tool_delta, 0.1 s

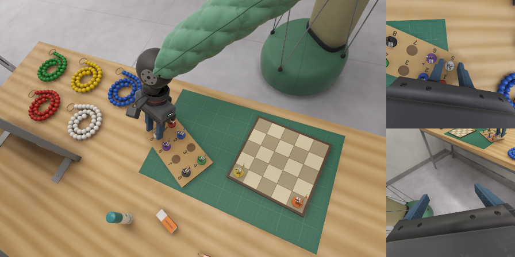R -127 464 909, 41 52 -75, -85 -8 -52, 110. L -224 574 268, -31 89 -34, -74 0 67, 33. Camera 607, -17 89 42, 98 19 0

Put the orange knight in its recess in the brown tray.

R500499500 L514491457
